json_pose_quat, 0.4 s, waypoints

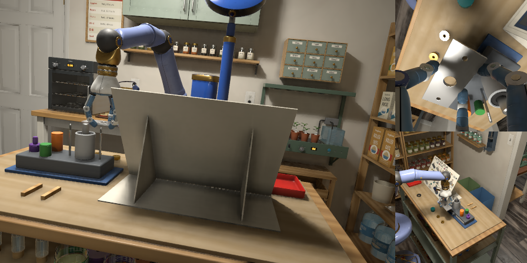R 514 0 147, 1 -1 -100, 92 38 1, 57, tips 0 -45 146, 30 18 146, -23 17 146. Base. Camera 1144 658 313, -87 -45 -18, -47 88 11
{"arm": {"position": [0.514, 0.000, 0.147], "rotation": [0.008, 0.555, 0.832, 0.000], "gripper": 0.057, "thumb": [0.000, -0.045, 0.146], "index": [0.030, 0.018, 0.146], "middle": [-0.023, 0.017, 0.146]}, "base": [0.000, 0.000, 0.000]}

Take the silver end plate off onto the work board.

{"arm": {"position": [0.469, -0.020, 0.066], "rotation": [0.002, 0.555, 0.832, -0.002], "gripper": 0.041, "thumb": [0.000, -0.029, 0.143], "index": [0.028, 0.010, 0.144], "middle": [-0.019, 0.003, 0.142]}}
